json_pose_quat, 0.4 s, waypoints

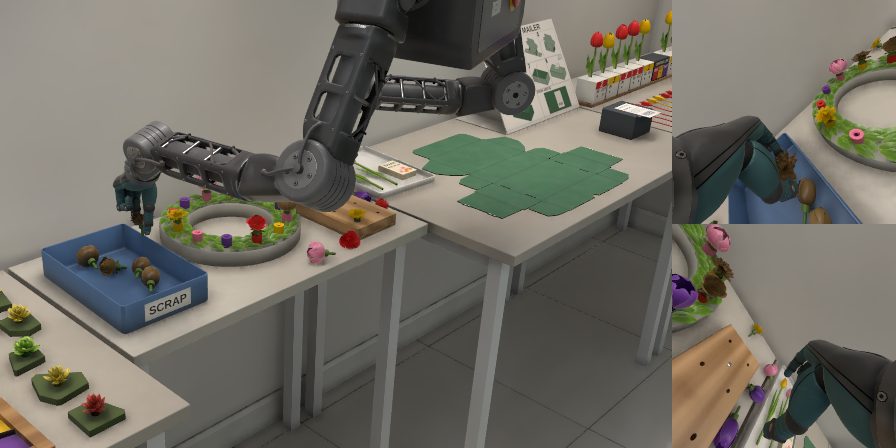R 314 -213 146, -15 -48 -87, 95 -30 1, 47, tips 15 4 125, 15 89 125, 6 44 75, -10 41 66. L 493 298 112, 0 -1 -100, -86 50 0, 18, tips 16 -24 124, 15 -70 126, 6 -44 68, -10 -42 60. Base. Camera -508 1560 866, 38 -82 -43, -90 -44 4
{"right": {"position": [0.314, -0.213, 0.146], "rotation": [0.155, 0.779, 0.571, -0.207], "gripper": 0.047, "thumb": [0.015, 0.004, 0.125], "index": [0.015, 0.089, 0.125], "middle": [0.006, 0.044, 0.075], "ring": [-0.010, 0.041, 0.066]}, "left": {"position": [0.493, 0.298, 0.112], "rotation": [0.003, 0.499, -0.867, 0.001], "gripper": 0.018, "thumb": [0.016, -0.024, 0.124], "index": [0.015, -0.070, 0.126], "middle": [0.006, -0.044, 0.068], "ring": [-0.010, -0.042, 0.060]}, "base": [0.000, 0.000, 0.000]}

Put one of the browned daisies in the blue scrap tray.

{"left": {"position": [0.501, 0.309, 0.037], "rotation": [0.001, 0.499, -0.866, 0.001], "gripper": 0.014, "thumb": [0.015, -0.027, 0.123], "index": [0.016, -0.066, 0.125], "middle": [0.006, -0.044, 0.069], "ring": [-0.010, -0.041, 0.062]}}
